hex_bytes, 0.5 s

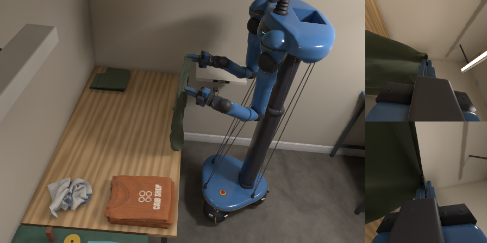R 133 972 1709, -100 -6 4, 6 -100 0, 7. L 119 971 1361, -89 -6 45, 7 -100 0, 3. Base. Camera 1479, 7 66 75, 100 -10 0

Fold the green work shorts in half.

80467C882892807800F2083A67E87289E8027CEF36800800800
